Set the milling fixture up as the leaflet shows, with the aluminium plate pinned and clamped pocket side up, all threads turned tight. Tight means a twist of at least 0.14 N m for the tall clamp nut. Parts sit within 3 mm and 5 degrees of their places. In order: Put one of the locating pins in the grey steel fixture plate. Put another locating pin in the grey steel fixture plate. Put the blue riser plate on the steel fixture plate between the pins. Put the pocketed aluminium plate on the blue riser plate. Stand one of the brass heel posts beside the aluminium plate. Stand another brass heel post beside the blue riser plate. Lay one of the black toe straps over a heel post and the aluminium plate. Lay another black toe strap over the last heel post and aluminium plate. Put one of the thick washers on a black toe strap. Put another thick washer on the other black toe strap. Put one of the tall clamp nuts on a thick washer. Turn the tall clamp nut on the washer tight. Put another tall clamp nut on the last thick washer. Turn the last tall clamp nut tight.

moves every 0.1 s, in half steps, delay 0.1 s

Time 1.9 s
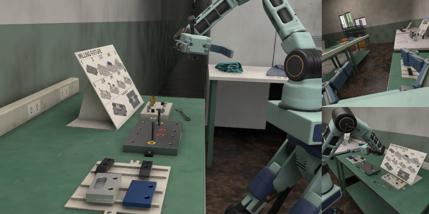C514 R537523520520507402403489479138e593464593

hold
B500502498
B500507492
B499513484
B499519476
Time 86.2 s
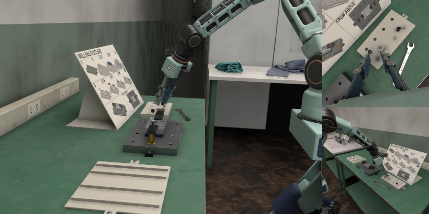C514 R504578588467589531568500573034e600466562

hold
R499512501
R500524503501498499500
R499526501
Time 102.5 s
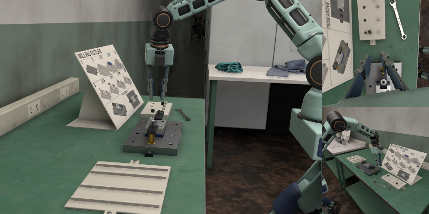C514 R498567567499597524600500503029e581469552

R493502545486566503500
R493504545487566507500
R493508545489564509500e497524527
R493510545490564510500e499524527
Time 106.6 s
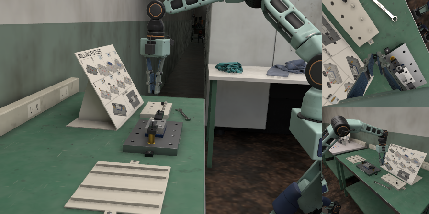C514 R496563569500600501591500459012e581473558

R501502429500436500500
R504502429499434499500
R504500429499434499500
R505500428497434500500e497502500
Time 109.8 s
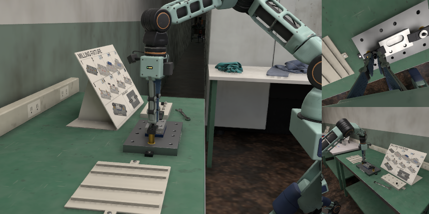C514 R496571504500600500530500596012e568478548

hold
hold
hold
R499504501501504499500
R499504501501516499500
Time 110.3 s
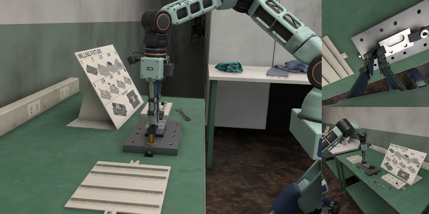C514 R496572504500600500530500595012e568478548

R499504501500534500500
R499504501500564500500
R499504501500590500500
R500504500500600500500e505480474
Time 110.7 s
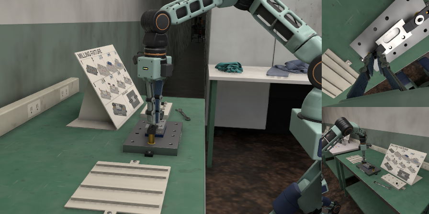C514 R496572504501600500554499584012e568476546

R500504500501598499500
R500504500501574499500
R500504500500548500500
R500504500500536500500
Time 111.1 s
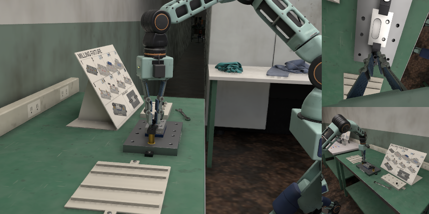C514 R496572504501600500595499531012e570472540

R500504500501534499500
R500504500501534499500
R500504500500540500500
R500504500500562500500
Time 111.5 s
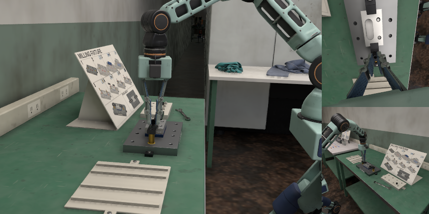C514 R496572504501600500600499501012e570470538

R500504500500588500500e502488477
R500504500500600500500
R500504500501602499500
R500504500501602499500
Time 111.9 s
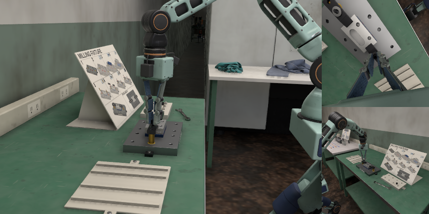C514 R496572504500600500585500448012e571467533

R500504500500604500500
R501506499500602500500
R501506499500602500500e502492477
R501506499500600500500
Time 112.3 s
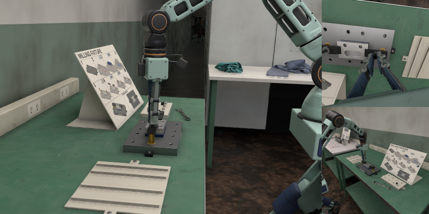C514 R496572504500600500524500403012e572464526

R501506499500598500500
R501506499501574499500
R501506499500548500500
R501506499500536500500
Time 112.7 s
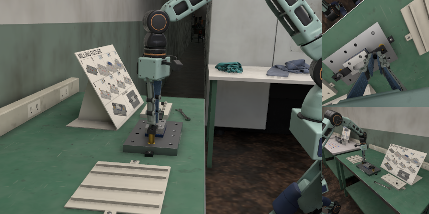C514 R496572504500600501454501411012e573463521

R500506497499534499500
R500506497499534499500
R500506497500538500500
R500506497500562500500
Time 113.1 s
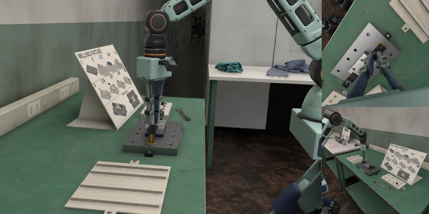C514 R496572504500600501433501426012e573462519

R500506497500590500500
R500506497500600500500e499500480
R500506497500600500500
R500506497500602500500
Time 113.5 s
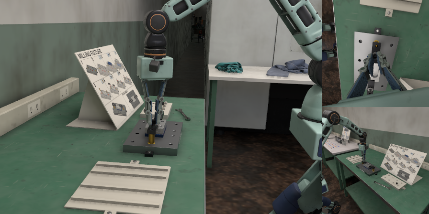C514 R496572504500600501404500474012e573462515

R500506497500604500500
R499506499500602500500
R497506497500596500500
R497506497500560500500
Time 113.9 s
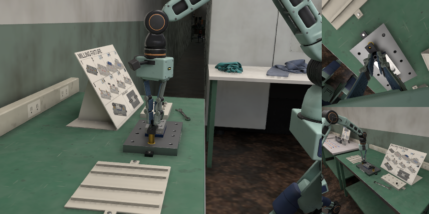C514 R496572504501600501417500556012e574461509

hold
hold
hold
R497504497500500500510
R497504497500496500508
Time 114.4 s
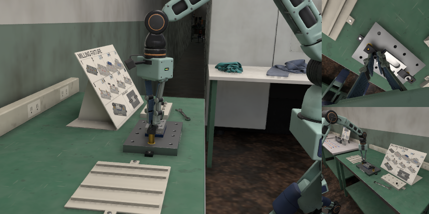C514 R496572504501600501428500570012e574461507

R499502499500484500500
R500500500500466500500
R500500500500436500500
R500500500500410500500
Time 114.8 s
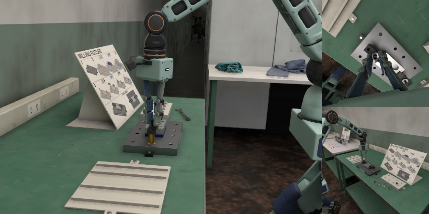C514 R496572504501600501420500560020e574461508

R500500500499398499500e498502531
R501500501499400499500
R500500500500398500500
R501500499500396500500
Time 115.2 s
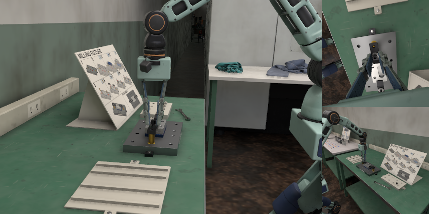C514 R496572504501600501400501502020e573462514

R500500500500396500500
R500500500499398499500
R500500500499398499500e497506533
R500500500500396500500
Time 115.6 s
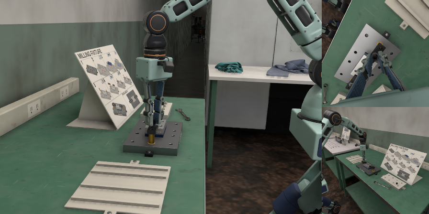C514 R496572504501600501435501424020e573462518

R500500500500396500500
R500500500500398500500
R500500500500396500500
R500500500499398499500e495514534
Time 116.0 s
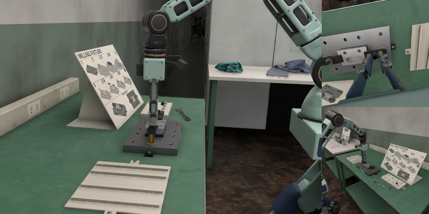C514 R496572504500600501509501400020e572464525

R500500500499400499500
R500500503500398500500
R500500500500396500500
R500500500500398500500
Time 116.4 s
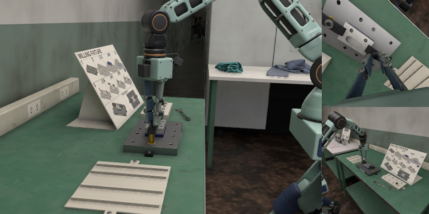C514 R496572504501600501576500435020e571467531

R500502500500398500500e492520534
R500502500500396500500
R500500500500398500500
R500500500500398500500
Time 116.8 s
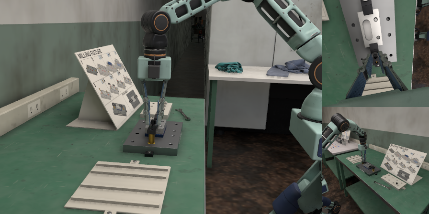C514 R496572504501600501600499508020e570470538

R500500500499398499500
R500500500499396499500
R500500500500398500500e492528531
R500500500500404500500
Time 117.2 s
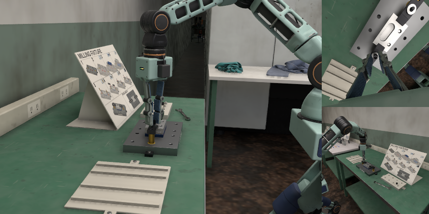C514 R496572504501600500565499576020e568475544

R500500500500442500500
R500500500500480500500
hold
hold
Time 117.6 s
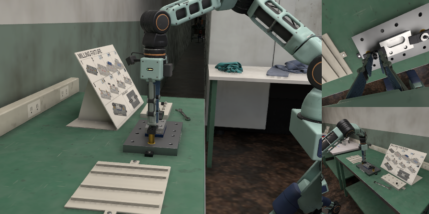C514 R496572504501600501524499597020e567479548

R500500500500502500480
R500500500500504500500
R500500500500516500500
R500500500500534500500
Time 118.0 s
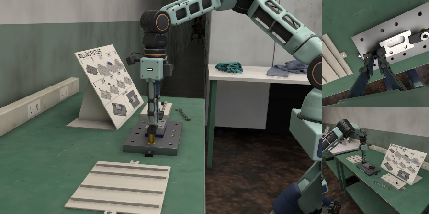C514 R496572504501600501527499596013e567479548

R500502500500564500500
R500502500500590500500
R500502500500602500500e506478476
R500502500500602500500
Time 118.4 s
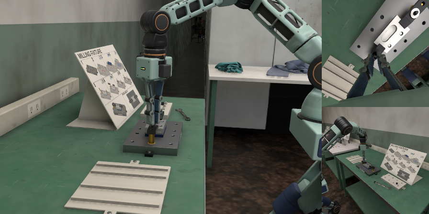C514 R496572504501600500573499568012e569475544

R500502500500602500500
R500502500501604499500
R500502500501602499500
R500502500501602501500e505484472
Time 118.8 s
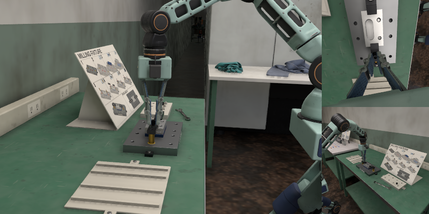C514 R496572504501600500600499496012e570470538

R499502499503602500500
R499502499501604499500
R499502499500604500500
R499502499500602500500
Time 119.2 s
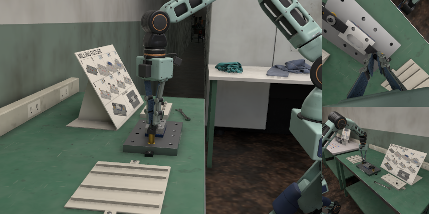C514 R496572504501600501575500434012e571467531

R499502499500604500500
R499502499501604501500e504490476
R499502499501604501500
R499502499500604500500
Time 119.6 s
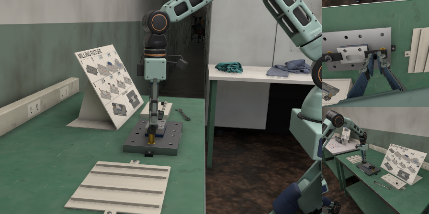C514 R496572504501600501496501400012e572464525

R499502499500602500500
R499502499500602500500
R499502499500602500500
R499502499500602500500
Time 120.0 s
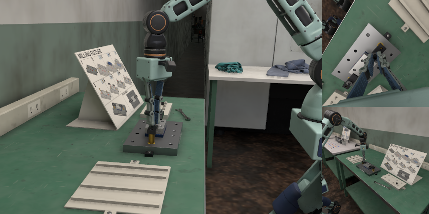C514 R496572504501600500434501425012e573462519

R499502499500602500500
R499504499500602500500e501498479
R499504499500604500500
R499504499501602499500
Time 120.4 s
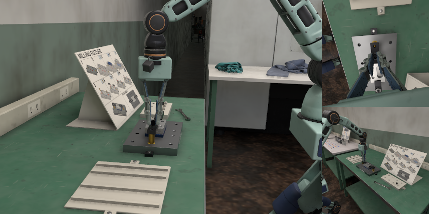C514 R496572504501600500400501503012e573461513

R499504499501604499500
R499504499500602500500
R499504499500604500500
R499504499500596500500e500500483
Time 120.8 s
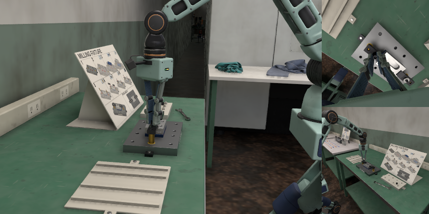C514 R496572504501600500432500574012e574461508

R499504499500558500500
hold
R499504499500502500500
hold
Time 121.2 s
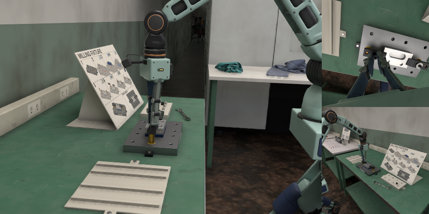C514 R496572504501600500463500593012e574461505

R500500500500500500500
hold
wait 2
R499502499500498500510
R499504499500496500508
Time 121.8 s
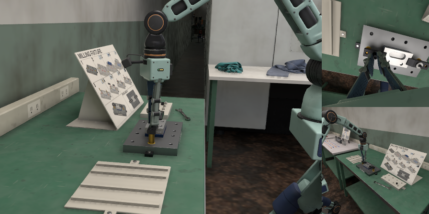C514 R496572504501600500463500593012e574461505

R500504500500482500500
R501500501500464500500
R500498500500436500500
R500500500500412500500
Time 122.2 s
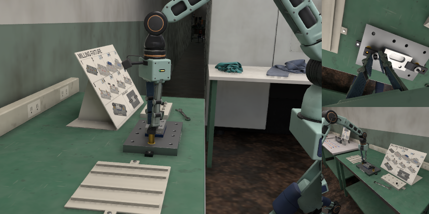C514 R496573504501600500454500589020e574461506

R500502500500400500500
R500500500500396500500
R500500500500396500500
R500500500500396500500
